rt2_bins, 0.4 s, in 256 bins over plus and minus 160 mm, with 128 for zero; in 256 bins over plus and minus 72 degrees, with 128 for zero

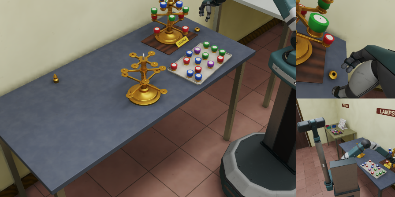R 70 -680 137, 11 -5 -99, -17 -99 3, 46, tips 15 17 124, 24 78 125, 6 79 125. Base. Camera 1348 880 1240, -37 -65 -66, -87 50 0

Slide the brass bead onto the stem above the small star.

0 120 84 81 133 137 140 121 128 125 128 128 129 128 128 129 128 128 128 128
